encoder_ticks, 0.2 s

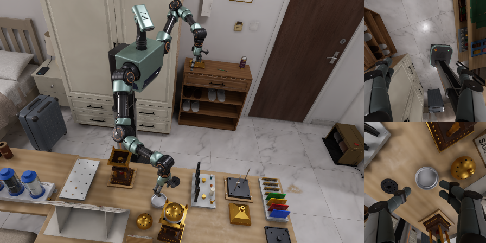R joints 21 40 71 37 -97 96, 493 -533 153, 0 -1 -100, -32 -95 1, 57, tips 0 -38 146, 12 36 146, -12 37 147. L joints 14 125 138 -55 76 -51, 314 326 481, 0 0 -100, 0 -100 0, 126, tips 0 75 145, 12 -74 147, -12 -74 147. Torso joints 843. Base. Camera 793 -1232 1377, -24 70 -67, 91 40 9
2292,2507,2856,2464,950,3143,57,0,-38,146,12,36,146,-12,37,147,2206,3471,3614,1420,2908,1464,126,0,75,145,12,-74,147,-12,-74,147,843,0,0,2048

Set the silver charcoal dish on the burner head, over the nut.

2260,2487,2805,2457,1027,3116,100,0,-60,145,12,59,146,-12,58,147,2204,3471,3614,1419,2907,1464,126,0,75,145,12,-74,147,-12,-74,147,843,0,0,2048
